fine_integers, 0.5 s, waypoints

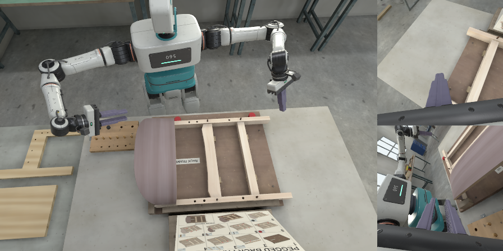R 366 -267 1088, -29 84 -45, 43 -30 -85, 26. L 483 476 1059, 45 22 -87, 45 -89 1, 0. Base. Camera 924 -89 1911, -47 11 -88, 23 97 0
36629,-26669,108783,-19331,-6475,146,2586,48276,47598,105947,-28480,-6835,-7649,0,0,0,0

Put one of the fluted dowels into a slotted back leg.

30916,-26892,105629,-20286,-12764,-972,2586,48279,47590,105960,-28490,-6811,-7625,34,-1,-5,-4
